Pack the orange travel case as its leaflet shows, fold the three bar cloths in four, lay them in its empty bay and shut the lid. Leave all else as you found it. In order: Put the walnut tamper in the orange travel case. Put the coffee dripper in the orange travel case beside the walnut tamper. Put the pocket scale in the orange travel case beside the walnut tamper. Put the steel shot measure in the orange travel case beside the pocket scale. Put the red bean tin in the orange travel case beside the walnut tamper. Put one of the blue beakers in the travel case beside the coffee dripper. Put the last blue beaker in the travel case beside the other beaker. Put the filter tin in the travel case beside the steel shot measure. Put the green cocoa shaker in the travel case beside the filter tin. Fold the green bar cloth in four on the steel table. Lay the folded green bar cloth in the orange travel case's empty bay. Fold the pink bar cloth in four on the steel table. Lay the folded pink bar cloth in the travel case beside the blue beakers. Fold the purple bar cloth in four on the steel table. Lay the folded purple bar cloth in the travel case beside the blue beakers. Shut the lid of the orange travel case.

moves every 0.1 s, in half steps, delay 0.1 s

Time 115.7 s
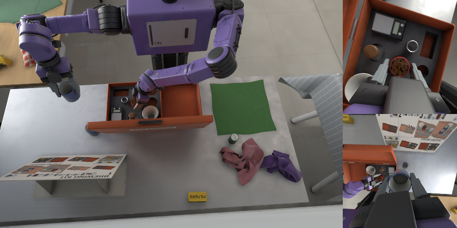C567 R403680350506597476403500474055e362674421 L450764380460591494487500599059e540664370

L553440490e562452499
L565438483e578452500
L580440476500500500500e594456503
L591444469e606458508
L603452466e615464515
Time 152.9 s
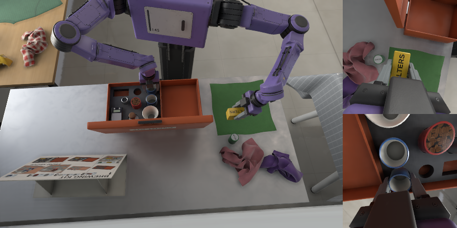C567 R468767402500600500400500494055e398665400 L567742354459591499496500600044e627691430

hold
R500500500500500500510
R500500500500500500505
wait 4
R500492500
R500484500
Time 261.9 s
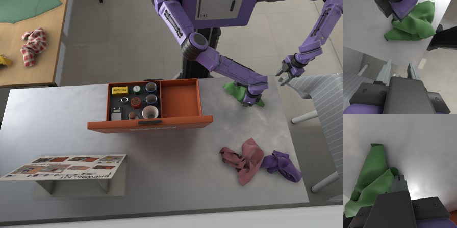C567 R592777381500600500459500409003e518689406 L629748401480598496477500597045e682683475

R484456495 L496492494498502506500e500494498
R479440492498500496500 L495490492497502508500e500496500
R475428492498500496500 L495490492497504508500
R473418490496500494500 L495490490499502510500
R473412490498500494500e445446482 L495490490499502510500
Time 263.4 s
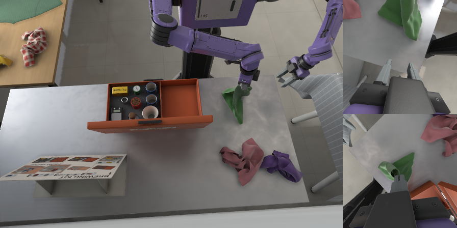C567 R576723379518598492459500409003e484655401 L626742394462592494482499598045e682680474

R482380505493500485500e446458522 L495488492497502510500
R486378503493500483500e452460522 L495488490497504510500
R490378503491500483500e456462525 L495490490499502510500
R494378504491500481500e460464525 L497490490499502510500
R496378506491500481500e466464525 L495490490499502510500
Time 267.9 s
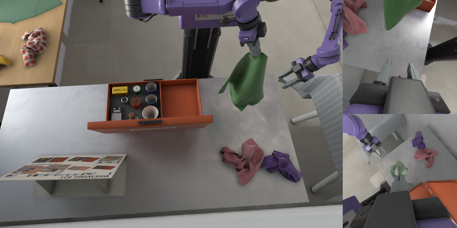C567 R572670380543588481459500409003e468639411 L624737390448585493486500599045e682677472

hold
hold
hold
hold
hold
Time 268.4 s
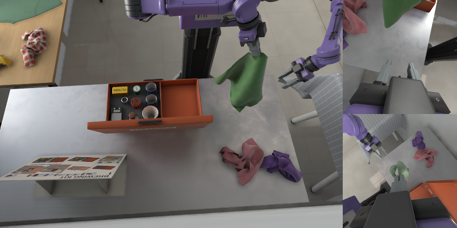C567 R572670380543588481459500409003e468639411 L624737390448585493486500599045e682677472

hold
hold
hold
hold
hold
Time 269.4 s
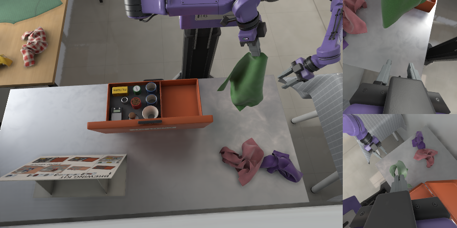C567 R572670380543588481459500409003e468639411 L624737390448585493486500599045e682677472

hold
hold
hold
hold
hold
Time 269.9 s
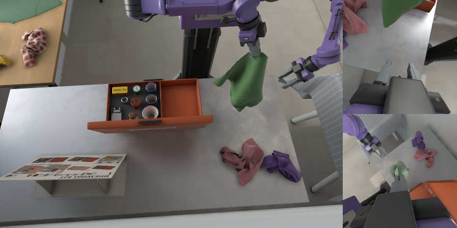C567 R572670380543588481459500409003e468639411 L624737390448585493486500599045e682677472

hold
hold
hold
hold
hold
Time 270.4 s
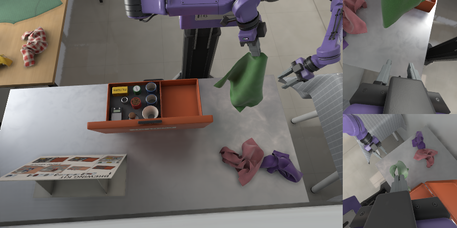C567 R572670380543588481459500409003e468639411 L624737390448585493486500599045e682677472

hold
hold
hold
hold
hold
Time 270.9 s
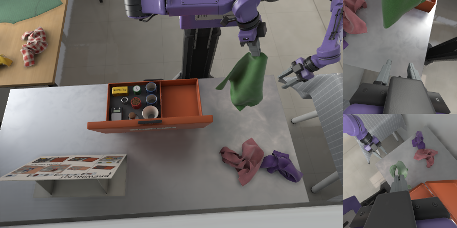C567 R572670380543588481459500409003e468639411 L624737390448585493486500599045e682677472

R500500502498496500500 L498498496500502500500
R498500502496492502500 L498498494500504500503
R498498504492484503500 L497496490500506500500
R496498504489478507500e500510494 L495494486500508500500e494466473
R496498506487472509500 L493492481500512500500
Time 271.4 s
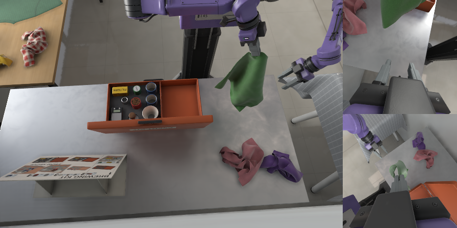C567 R572670381544588481464497407003e468640410 L624737389448585494489500599048e681672469

R496500506485468511500 L492492479500514500503
R495498508485464511500 L492490475500516500500
R495500508483462513500 L490490475500514500500
R495498508483462513500 L492490475500514500500
R495498508483462513500e505512492 L490490475500514500503
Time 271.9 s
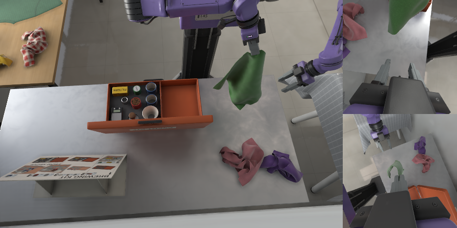C567 R571670382541589481488485402003e469641409 L623735385448585500498499600051e678664460

R495498508483462513500 L492490475498516500500
R493500508483462513500 L492490475498516500500
R493498508483462513500 L492490475500516500500
R493498508483462513500 L490490475500516500503
R495498508483462513500 L490490475500514500500
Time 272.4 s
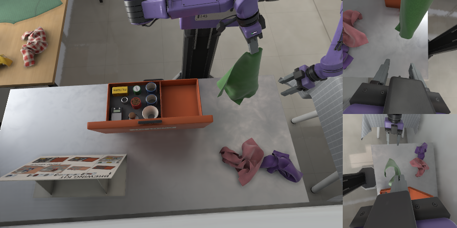C567 R570670383538590481516473405003e469643408 L621733379448585505509500600058e675659451

R495498508485462513500e505512492 L490490475500514500500
R495498508485462513500 L492490475500514500500
R495498508485460513500 L492490475500516500503
R495498508485460511500 L492490475500516500500
R493500508485460511500 L492490475500516500500
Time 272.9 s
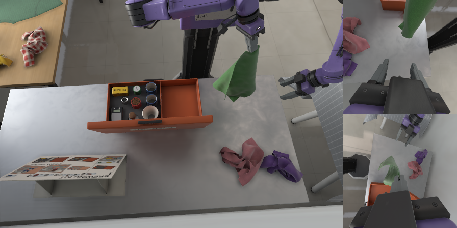C567 R569669385536591481543466417003e470645407 L620731374449585511520499598060e670656443

R493498508485462511500 L492490475498514500500
R493498508485462511500 L492490475498514500504
R495498508485462513500e507512492 L492490475500514500500
R495498510487460513500 L492492475500516500500
R495498508487460513500 L492492475500516500500
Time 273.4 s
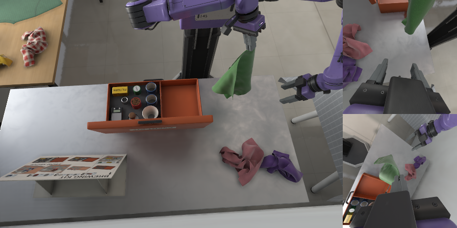C567 R568669387534592481567462436003e471647406 L618729369450585516531500595064e665655436

R495498508487460511500 L492492475500516500503
R495498508487460511500 L492490475500514500500
R495498510487460511500 L492490475500516500500
R493498510487460513500 L492490475500516500500
R493498508487460513500e507510492 L492490475500516500503
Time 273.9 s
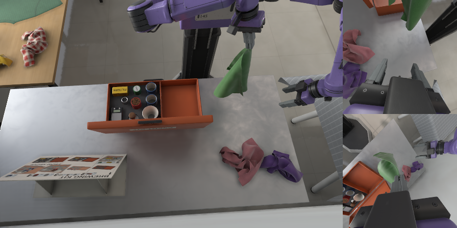C567 R567669388531593481585464461003e472648405 L617727364452585522541500591067e660655429

R495498508487460513500e507512492 L492490475500514500500
R495498508487462511500e507512492 L492490475500514500500
R495498508487466511500e504510494 L494492479500512500500
R496498506489470509500 L493492481498512500500
R496498506491476507500 L493494485498510500500
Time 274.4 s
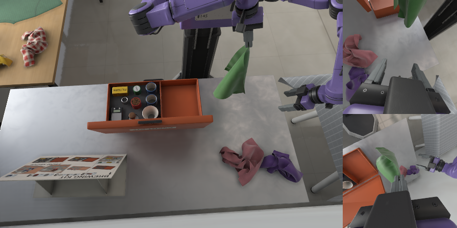C567 R566668390529594481594469489003e473650404 L615725359455585527550499586070e654656423

R498500504494482506500 L495496490
L498498494500504500500
hold
R500498500500498500500
hold
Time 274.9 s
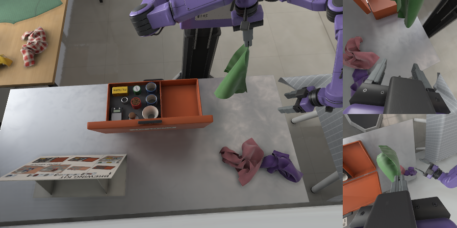C567 R565668390528594480596471499003e473651403 L615725357456585528554500584070e652657422

hold
hold
hold
hold
hold
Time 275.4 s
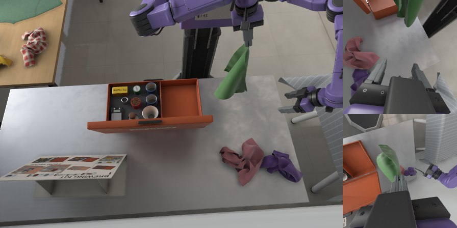C567 R565668390528594481596471500003e473651403 L615725357456585528554500584070e652657422

hold
hold
hold
hold
hold
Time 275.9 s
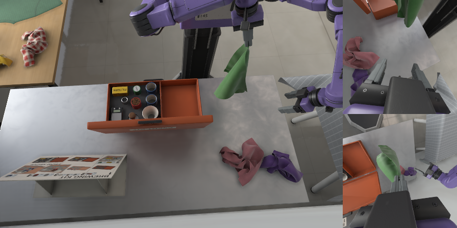C567 R565668390528594481596471499003e473651403 L615724357456585528554500584070e652657422

hold
L498500502500500500496
L492500503500498500500
L483500507500496502495
L471498512502494502500
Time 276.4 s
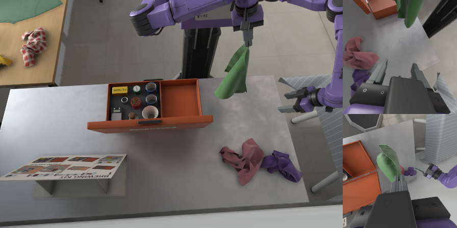C567 R565668390528594481596471499003e473651403 L614725357456585528553500585062e653656422

L459498517502492502496
L446498522502490502500
L436498527502488504496
L428498529502488506500
L425498530502486506496
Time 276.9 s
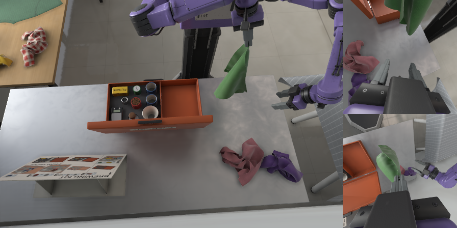C567 R565668390528594481596471499003e473651403 L604724361452584526548500588055e654654424

L425496530502486504500
L425496530504486504500
L434496527504488504500
L442498524502490504500
L454498519502492504500
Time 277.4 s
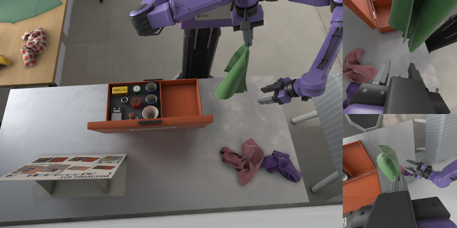C567 R565668390528594481596471499003e473651403 L589724367448582523539500592051e653651425

L467498514
L479498508500496502500
hold
hold
hold
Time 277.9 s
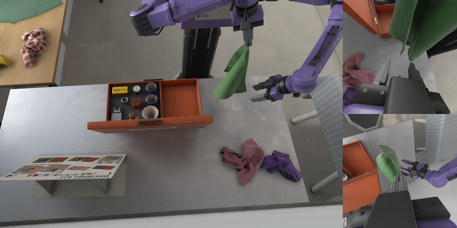C567 R565668390528594481596471499003e473651403 L584724369446581521536500593051e653650425

hold
L494500504
L485500507
L473500510
L465500513
L459500517e490500493
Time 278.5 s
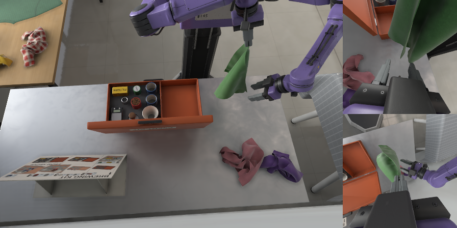C567 R565668390528594481596471499003e473651403 L581724370446581521536500593051e652649425

L459500517
L463500515
L471498512
hold
hold
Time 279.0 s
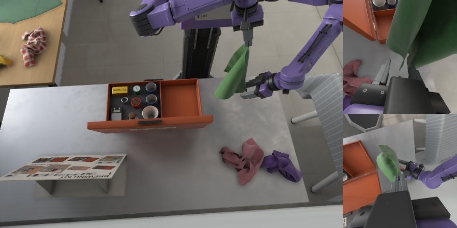C567 R565668390528594481596471499003e473651404 L574724373446581521536500593051e650649424

hold
L500500500500500500492
hold
L500500500500500500492
hold
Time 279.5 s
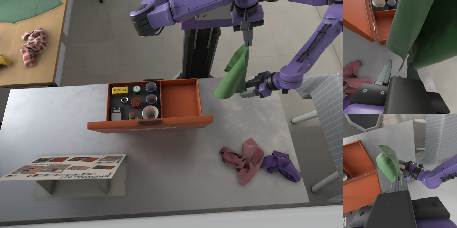C567 R565668390528594481596471499003e473651404 L573724373446581521536500593036e650649424

L500500500500500500492
hold
L500500500500500500492
hold
L500500502500500500492
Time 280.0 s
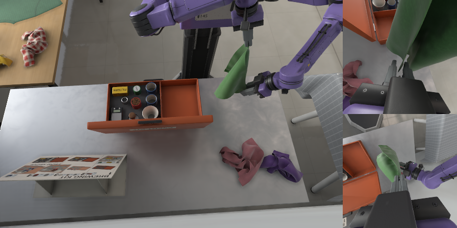C567 R565668390528594481596471499003e473651404 L573724373446581521536500593020e650649424

hold
L500500502500500500495
hold
L500500500500500500497
hold
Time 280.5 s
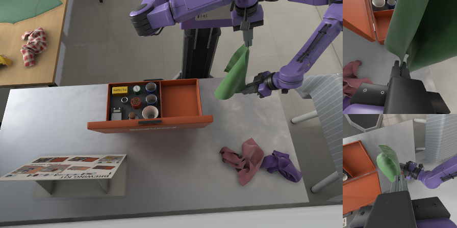C567 R565668390528594481596471499003e473651404 L573724373446581521536500593006e650649424

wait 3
R504504504500498500500 L504496496498504498500
R507510509 L511494493498508496500
R515516515502494502500 L521490488495514492500
R521522520504494502500 L529488484493518487500
R528528524506490502500 L540484477489524483500
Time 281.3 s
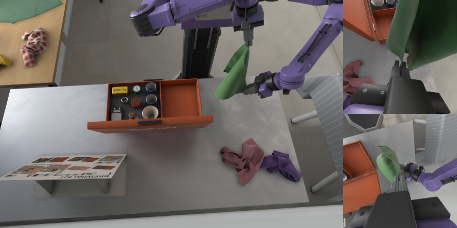C567 R567670391528594481596472501003e475651403 L575723372449583522540501591006e649648423

R532532529506490502500 L548482474488530479500
R536536531506488502500 L552480470486532479500
R536536533506490502500 L552478470486534477500
R538536533506490502500 L550474470484534479500
R540536533506490502500e535518491 L550472470484534479500
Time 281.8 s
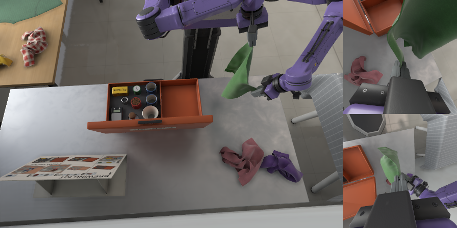C567 R573677397527595487596473507003e480653401 L585719366466591523559501581006e645645422

R540534533506490500500e537520491 L548468472481534481500
R541532535508490501500e539524491 L546466471481534483500
R541532535508490501500 L544464473479534482500
R542532533508490501500 L544462473479534484500
R542532531506490500500 L544462475477536484500
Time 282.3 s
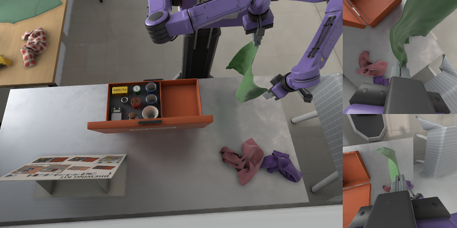C567 R582684404527596494596474512003e488657400 L595712360484597517577502564006e644641424

R542532531506490500500 L544460475479536484500
R544532531506492502500 L542460475477534484500
R544530527508492503500 L542458475477534486500
R546530526508492503500e548520502 L544458479477534488500
R546530524506492500500e548524502 L546456481477534488500
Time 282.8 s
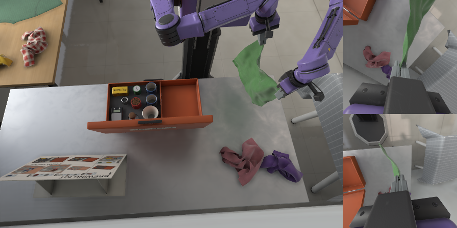C567 R590690411525597500595475517003e497660400 L604704355497600504590501543006e646639427

R543528519504494500500e544520503 L541458485479530490500
R537522517504496500500e538518503 L535462487481526492500
R529518512504496500500e530510504 L525470492486522495500
R521512510e524508504 L519478493488516495500
L510488497
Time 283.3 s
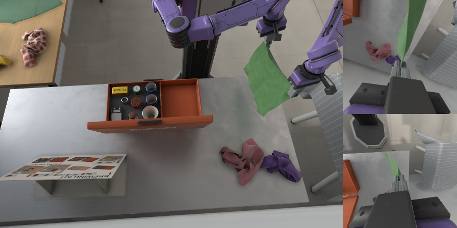C567 R598695414524597505595475520002e505664401 L612697353502600490597501524006e651638432

L506494498
hold
R500500500
hold
hold
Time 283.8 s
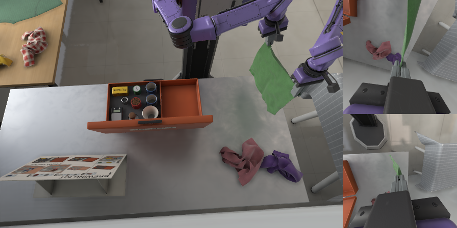C567 R599696415524597505595475520003e505664401 L613696352503599488598500522006e651638433

hold
hold
hold
hold
hold
